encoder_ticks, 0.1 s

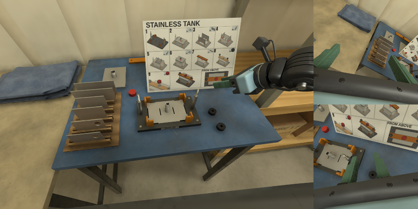R joints 130 73 -108 126 -112 43 34, 521 -262 152, 63 37 -68, 50 -86 0, 34. L joints 123 104 -7 142 122 -109 -114, 193 392 414, 81 13 -58, 27 -95 17, 110. Torso joints 426. Base. Head -5 50. Camera 180 -7 465, 64 -6 -77, -9 -100 0
3533,2881,818,3485,779,2535,2429,34,3446,3233,1967,3660,3434,808,749,110,426,0,0,2048,1990,2616

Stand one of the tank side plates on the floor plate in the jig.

3533,2882,819,3486,779,2536,2429,34,3408,3213,1968,3647,3398,851,772,110,426,0,0,2048,1990,2616
